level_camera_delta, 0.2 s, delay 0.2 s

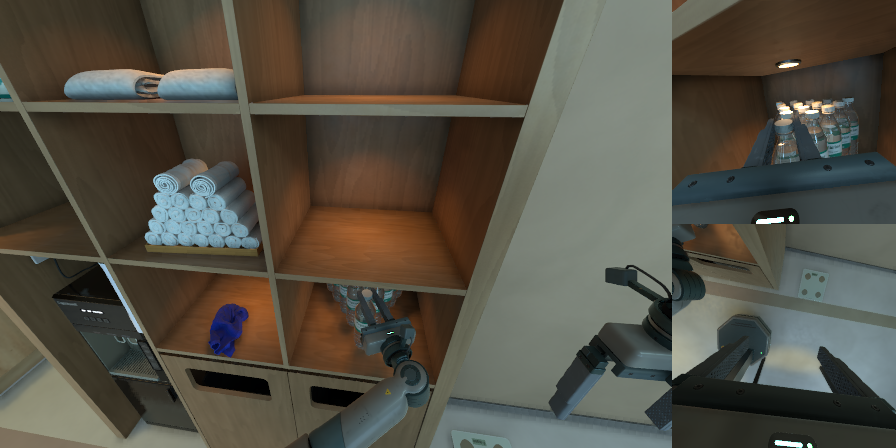R 412 435 197, 0 100 0, 99 0 -10, 128. L 91 547 554, -27 -3 96, 96 -1 27, 32. Base. Head 6 29. Camera 1639, 0 48 88, 100 0 0

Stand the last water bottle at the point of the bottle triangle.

R500500498500500500500 L504506543499498500491 B500500500
